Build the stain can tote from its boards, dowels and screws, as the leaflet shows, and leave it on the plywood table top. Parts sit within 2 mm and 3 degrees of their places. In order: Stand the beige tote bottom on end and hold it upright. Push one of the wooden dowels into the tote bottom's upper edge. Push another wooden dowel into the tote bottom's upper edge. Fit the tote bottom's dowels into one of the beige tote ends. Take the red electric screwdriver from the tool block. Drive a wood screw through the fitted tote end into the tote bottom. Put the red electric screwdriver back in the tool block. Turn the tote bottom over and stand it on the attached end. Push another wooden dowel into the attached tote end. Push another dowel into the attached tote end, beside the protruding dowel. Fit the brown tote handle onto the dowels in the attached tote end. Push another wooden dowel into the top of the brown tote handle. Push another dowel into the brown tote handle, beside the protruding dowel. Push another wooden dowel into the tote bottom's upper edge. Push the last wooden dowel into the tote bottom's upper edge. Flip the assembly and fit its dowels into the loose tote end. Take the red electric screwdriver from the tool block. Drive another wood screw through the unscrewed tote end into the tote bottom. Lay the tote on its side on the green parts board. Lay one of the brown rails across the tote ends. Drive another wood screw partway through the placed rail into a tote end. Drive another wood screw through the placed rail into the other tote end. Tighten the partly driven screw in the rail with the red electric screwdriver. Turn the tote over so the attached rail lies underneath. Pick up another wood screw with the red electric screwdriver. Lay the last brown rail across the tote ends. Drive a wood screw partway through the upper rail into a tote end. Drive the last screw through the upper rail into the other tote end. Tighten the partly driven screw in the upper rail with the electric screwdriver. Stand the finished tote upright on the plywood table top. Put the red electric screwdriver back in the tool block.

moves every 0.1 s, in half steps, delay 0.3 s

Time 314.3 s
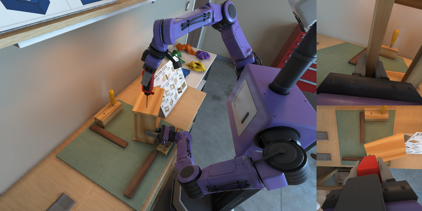C544 R494610391475597508530500595046e572555441 L497695390402498520520500598020e542655306

L594422484e518520475
L594422484e525526479
L591426487506498501500e533530481
L580434489507500495500e534530485
L563444491508500493500
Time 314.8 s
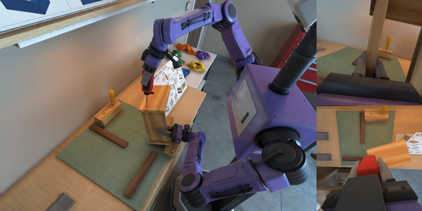C544 R494609391475596508530500595046e572554441 L514683386402494521521504598020e543657299

L540462494507500495500
hold
hold
hold
hold
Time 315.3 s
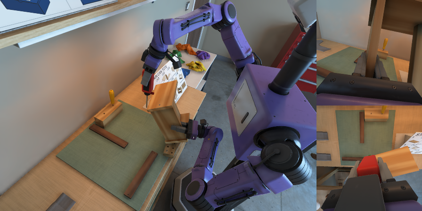C544 R494610391475597508530500595046e572555441 L530671383402499521521502598020e550663296

hold
L504494499508500502500
R502496498
B500500498
B501500496
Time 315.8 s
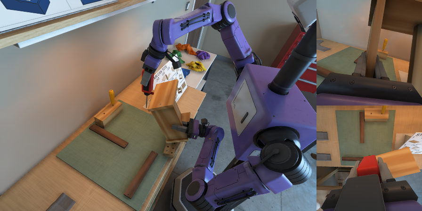C544 R494610391475597508530500595046e572555441 L530671384402499521521502598020e550663296

B501500493
B501500492
B502500490
B502500488
B502500486
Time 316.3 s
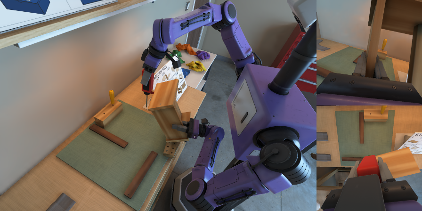C544 R494610392475597508531500595046e572555441 L531671384402499522522501598020e549663297

B502500485
B503500485
B503500484
B503500482
B503500481
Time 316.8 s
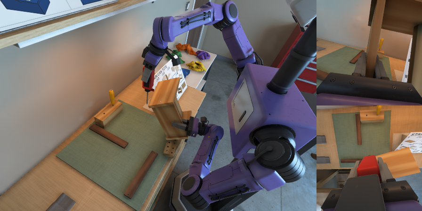C544 R494610398476597509535500594046e575555444 L531671389403499526526501597020e546663300

B503500481
B503500482
B503500482
B504500482
B503500483
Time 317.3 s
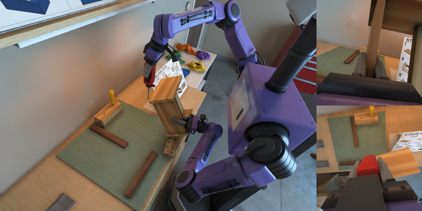C544 R496610406476597511541500591046e579555447 L531671395405499532532501595020e541663306

B503500484
B503500485
B503500486
B502500487
B501500489
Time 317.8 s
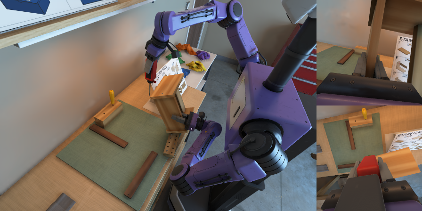C544 R497610415477597512547500588046e583555450 L532671401407499538538501593020e536663311

B501500491
B501500493
B501500495
hold
B501500499
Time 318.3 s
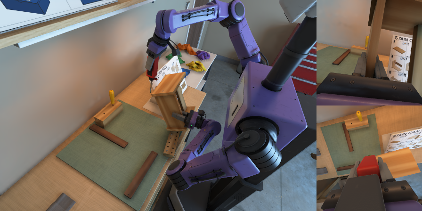C544 R499610420478597513550500586046e586555452 L533671405409499542542501591020e533663315

B501500499
B500500498
B500500496
B501500495
B501500493
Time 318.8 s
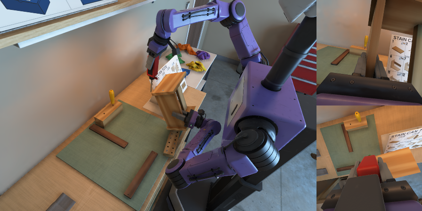C544 R499610422478597513551500586046e586555452 L533671406410499543543501590020e532663317

L500496500 B501500493
B501500492
B502500491
B502500491
B502500491
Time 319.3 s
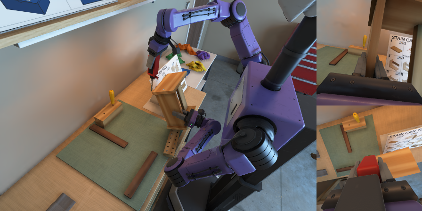C544 R500610424478597514553500585046e588555453 L534671408410499544544501590020e531663318

B501500492
B501500492
B501500493
B501500493
B501500494
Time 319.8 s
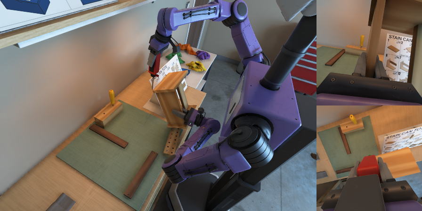C544 R501610428479597514556500583046e590555454 L534671411412499547547501588020e529663321

hold
B501500498
hold
hold
hold
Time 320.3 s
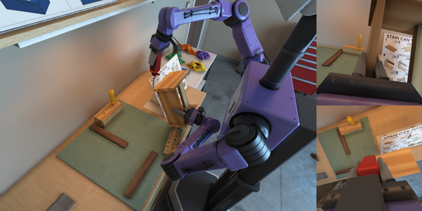C544 R502610431479597515557500582046e591555455 L535671413413499549549501587020e528663324

R517476524 L500484508496506507500
R532456552 L498474518487514514500
R546438582 L496460528478520518500
R553434593e561494548 L497452534475522519500
R552436591e558498545 L494446538475522519500
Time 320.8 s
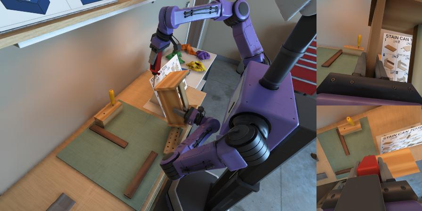C544 R503608433479597515558500582046e592555456 L535670414414499551551504586020e527663324

R545444577e547502537 L494446536475524519500
R528462549 L493448531475526519500
L494450527476526517500
L495452523476526517500
L495456521476526515500e466444486
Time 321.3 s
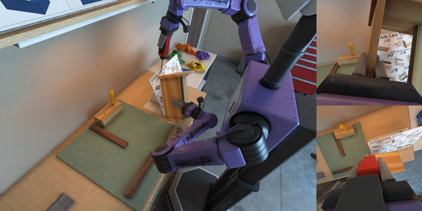C544 R513596452478597515557500582046e604553465 L534661422425501566563532571020e517653326

L498458520476526515500e469444483
L498462520474526515500e472444480
R504496499 L498464518474526515500e472442478
L497468514475528513500e477442475
L495472511477528513500e479442473
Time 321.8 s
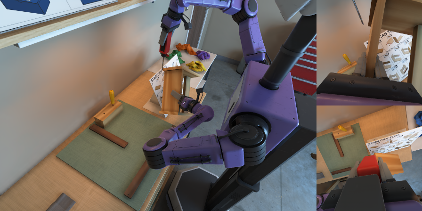C544 R513595453479597515557500582046e606553466 L533652427440510579570555546020e508639324

L496474509477528513500e484446472
L494478509475528513500e489448475
L494480507473528512500e491446476
L495482505475528511500e491444474
L495486505475528511500e494448478
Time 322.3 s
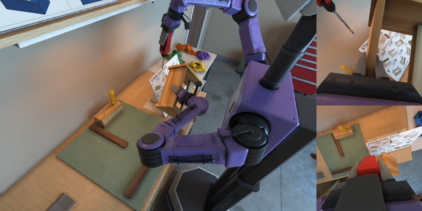C544 R514595453479597515557500582046e606553466 L532647430457524587569571515020e503625319

Re498500500 L493490503475528511500e496448483
L491492502475528513500e499448485
L489496502475528513500e500446490
L489500502473530511500e503446495
L489504502473530511500e503444503
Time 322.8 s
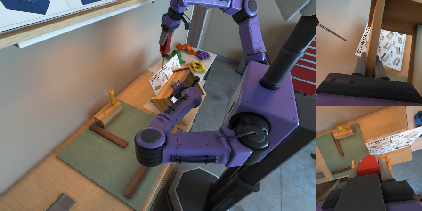C544 R514594453479597515557500582046e606553466 L531645432475541588561577481020e501612313

L488506499473530511500e505444507
L484508499475528513500e505446513
L484510499473530512500e510448519
L482512500473530511500e510454521
L482516500473530511500e510464529
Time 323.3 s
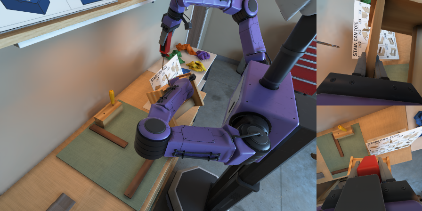C544 R514594453479597515557500582046e606553466 L528647433491559581545575451020e501599312

L480520500473530511500e508474530
L478524499473530512500e506484536
L476526499475532513500e506492540
L476530499475532513500e505498544
L473534500475532513500e504506548
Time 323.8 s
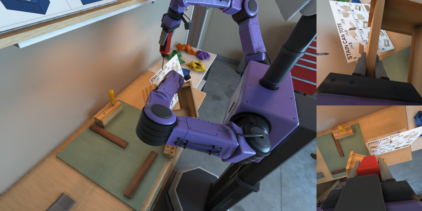C544 R514594453479597515557500582046e606553466 L524651433503574567523564427020e503590317

L471538500472532514500e505508554
L469542501472532514500e506514559
L469544501474532515500
L469548503475532513500
L464556505476534517500
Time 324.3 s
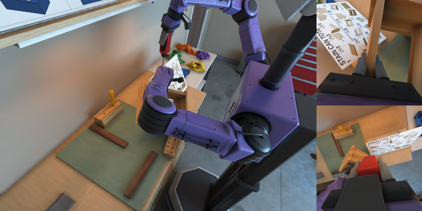C544 R514594453479597515557500582046e606553466 L518660433509587548496549413020e504590325

L460564506475538521500
L460568506477538522500
L462568506476536517500
L466572507474534517500
L468582505474534517500
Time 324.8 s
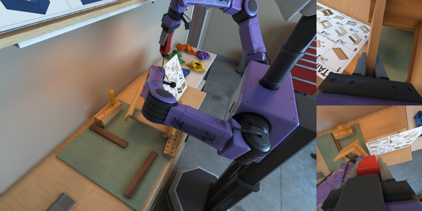C544 R514595453479597515557500582046e606553466 L510673435510595528468530410020e506594338

L470590508479534520500
L474594505486530517500
L482586500491524514500
L490570500
L496556499
